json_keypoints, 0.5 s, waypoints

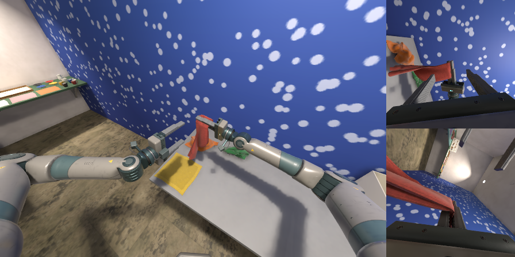R 728 5 423, 57 82 5, -26 12 96, 7. L 592 85 436, 82 -57 -8, 7 -5 100, 100. Base. Head 3 40. Camera 141 5 852, 76 4 -65, 5 -100 0
{"right": {"points": [659.8, -93.5, 417.5, 732.0, 3.1, 410.2, 724.9, 6.5, 436.4]}, "left": {"points": [493.3, 152.7, 446.1, 595.6, 81.8, 496.0, 587.7, 87.5, 376.7]}, "base": [0.0, 0.0, 0.000], "head": [0.052, 0.701]}

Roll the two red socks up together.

{"right": {"points": [658.4, -93.1, 416.5, 721.2, 9.9, 412.9, 732.6, 0.6, 433.2]}, "left": {"points": [493.2, 152.8, 446.8, 595.9, 81.9, 496.0, 587.1, 87.6, 376.7]}, "base": [0.0, 0.1, 0.000], "head": [0.051, 0.702]}
